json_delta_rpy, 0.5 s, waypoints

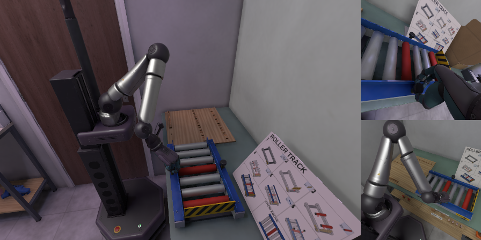R 339 -269 107, 0 0 -100, 86 -52 0, 19, tips 11 27 124, 28 62 125, 2 62 125, -10 43 56, -22 42 51. Base. Camera 325 -833 745, 9 83 -55, 99 -13 -3

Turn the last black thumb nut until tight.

{"arm": {"position": {"x": 0.3, "y": 2.6, "z": 1.6}, "rotation": {"roll": -0.1, "pitch": 0.0, "yaw": -21.5}, "grip": 0.04, "thumb": {"thumb_x": 14.0, "thumb_y": 40.1, "thumb_z": -20.1}, "index": {"index_x": -9.1, "index_y": -28.2, "index_z": -14.0}, "middle": {"middle_x": 3.2, "middle_y": -21.7, "middle_z": -11.7}, "ring": {"ring_x": -0.1, "ring_y": -0.6, "ring_z": 0.4}, "little": {"little_x": 0.5, "little_y": -0.7, "little_z": 0.3}}, "base": {"forward": 0.2, "left": 0.0, "turn_left": 0.0}}
